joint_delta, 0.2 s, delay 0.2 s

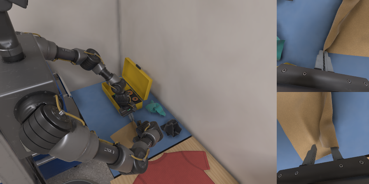R joints 36 11 -53 60 -59 -43 12, 505 -84 36, 8 21 -97, 100 -1 8, 40. L joints 60 15 -116 58 -29 -10 44, 567 140 20, 24 -20 -95, -97 -2 -24, 2. Torso joints 931. Base. Camera 88 -672 1072, 41 64 -65, 85 -52 3

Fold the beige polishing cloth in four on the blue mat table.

R556481524464413479541500 L498498499495502500498501 B500500500
